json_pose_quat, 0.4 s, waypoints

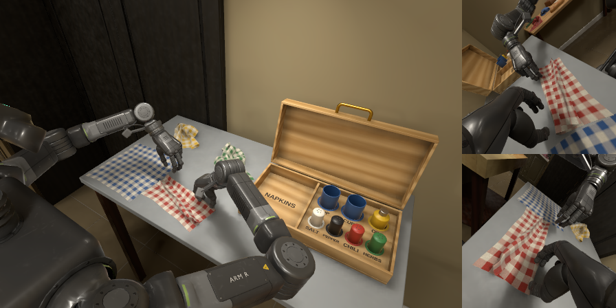R 476 -24 25, 0 0 -100, 20 98 0, 37, tips 15 21 124, 24 73 125, 6 73 125, -10 40 66, -21 39 60. L 516 174 68, 0 0 -100, 3 100 0, 36, tips 15 -21 124, 24 -72 126, 6 -72 126, -10 -41 66, -22 -39 59. Base. Camera 0 -440 724, 66 43 -62, 54 -84 -1
{"right": {"position": [0.476, -0.024, 0.025], "rotation": [0.000, 0.102, 0.995, 0.000], "gripper": 0.037, "thumb": [0.015, 0.021, 0.124], "index": [0.024, 0.073, 0.125], "middle": [0.006, 0.073, 0.125], "ring": [-0.010, 0.040, 0.066], "little": [-0.021, 0.039, 0.060]}, "left": {"position": [0.516, 0.174, 0.068], "rotation": [0.000, 0.016, 1.000, 0.000], "gripper": 0.036, "thumb": [0.015, -0.021, 0.124], "index": [0.024, -0.072, 0.126], "middle": [0.006, -0.072, 0.126], "ring": [-0.010, -0.041, 0.066], "little": [-0.022, -0.039, 0.059]}, "base": [0.000, 0.000, 0.000]}

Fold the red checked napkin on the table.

{"right": {"position": [0.475, -0.024, 0.018], "little": [-0.021, 0.039, 0.059]}, "left": {"position": [0.506, 0.164, 0.033], "rotation": [0.001, 0.101, 0.995, 0.000], "thumb": [0.015, -0.020, 0.124], "middle": [0.006, -0.073, 0.126], "little": [-0.021, -0.040, 0.059]}}
